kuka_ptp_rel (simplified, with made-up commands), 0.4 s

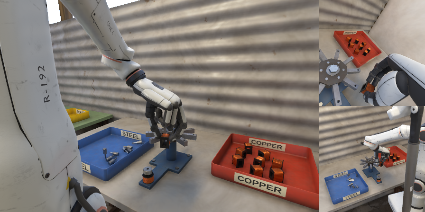R joints -41 -5 120 -65 91 87, 447 153 180, 1 0 -100, 50 -87 0, 25, tips 22 43 176, 33 90 178, 9 90 178, -14 58 81, -31 59 74. Torso joints 519. Base. Camera 33 -207 414, 71 66 -24, 67 -74 -3

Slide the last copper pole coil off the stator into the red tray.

PTP_REL {A1 8.56, A2 2.44, A3 -6.21, A4 -0.17, A5 -0.41, A6 -6.33}
GRIP(10.8)
SET_ring({ring_x -0.5, ring_y 2.4, ring_z -1.8})
